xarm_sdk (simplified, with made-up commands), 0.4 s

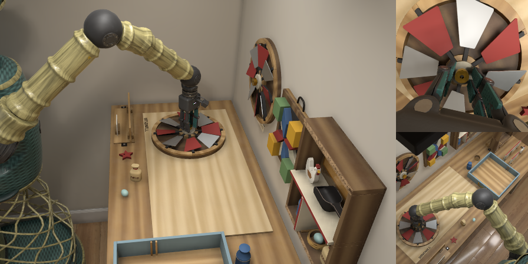R 797 -73 71, 0 0 -100, -88 -47 0, 37. Camera 303 -1478 1065, 29 77 -57, 94 -33 4
arm.set_servo_cartesian([797.2, -73.4, 70.6, -179.8, -0.3, -61.7])
arm.set_gripper_position(279)

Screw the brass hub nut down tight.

arm.set_servo_cartesian([797.5, -73.9, 71.1, -179.8, -0.2, -72.6])
arm.set_gripper_position(120)
